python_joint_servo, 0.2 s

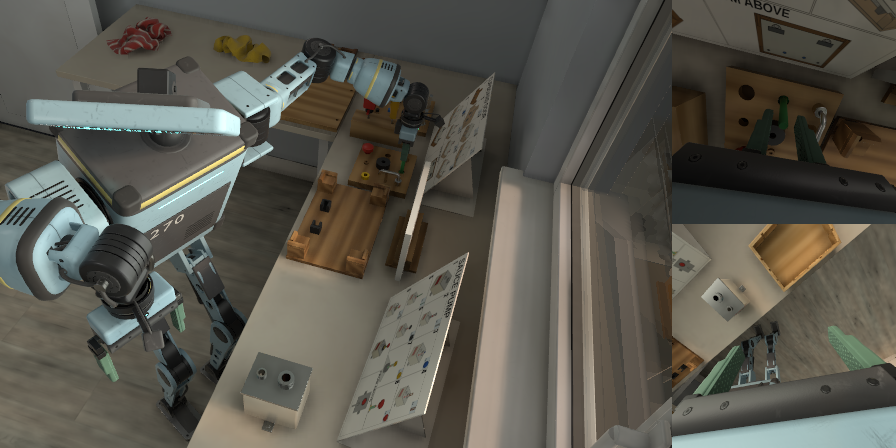R joints 0 141 39 91 136 -93 30, 450 -309 455, 0 0 -100, 0 -100 0, 110. L joints 105 109 -99 81 95 -75 -3, 216 747 100, 0 0 -100, 44 -90 0, 29. Torso joints 445. Base. Camera 935 -489 1234, -42 54 -72, 74 67 7
right.servo_j([-0.003, 2.465, 0.685, 1.588, 2.380, -1.630, 0.529])
right.gripper.move(0.110)
left.servo_j([1.832, 1.905, -1.731, 1.409, 1.660, -1.301, -0.055])
left.gripper.move(0.029)
torso.move(0.445)
base.move(0.000, 0.000, 0.000)

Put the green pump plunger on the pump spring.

left.gripper.move(0.000)
base.move(0.000, 0.000, -0.001)
